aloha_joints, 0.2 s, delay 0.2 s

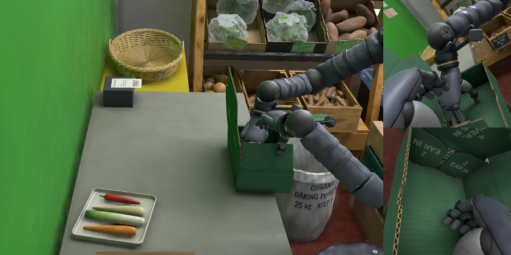R joints 42 22 -48 92 54 -70 -14, 541 -31 18, 0 -2 -100, 49 87 -1, 52, tips 15 13 125, 21 80 125, 4 81 125, -13 81 122, -27 83 109. L joints 41 28 -29 100 85 -78 -39, 516 63 157, 5 -33 -94, -15 93 -33, 79, tips 14 1 124, 21 -93 125, 4 -93 125, -12 -94 122, -28 -95 107. Torso joints 717. Base. Camera 895 1300 954, -9 -85 -52, -100 7 5
[0.718, 0.496, -0.499, 1.744, 1.484, -1.357, -0.676, 0.82, 0.014, 0.001, 0.124, 0.021, -0.093, 0.125, 0.004, -0.093, 0.125, -0.012, -0.094, 0.122, -0.028, -0.095, 0.107, 0.735, 0.391, -0.846, 1.611, 0.938, -1.222, -0.245, 0.55, 0.015, 0.013, 0.125, 0.021, 0.080, 0.125, 0.004, 0.081, 0.125, -0.013, 0.081, 0.122, -0.027, 0.083, 0.109, 0.717, 0.000, 0.000, 0.000]

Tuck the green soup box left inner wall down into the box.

[0.699, 0.438, -0.548, 1.721, 1.421, -1.301, -0.680, 0.67, 0.015, -0.003, 0.124, 0.021, -0.092, 0.125, 0.004, -0.092, 0.126, -0.013, -0.095, 0.122, -0.027, -0.095, 0.106, 0.738, 0.379, -0.862, 1.580, 0.933, -1.232, -0.250, 0.60, 0.015, 0.013, 0.125, 0.022, 0.089, 0.126, 0.003, 0.082, 0.126, -0.013, 0.081, 0.122, -0.028, 0.083, 0.110, 0.717, 0.000, 0.000, 0.000]
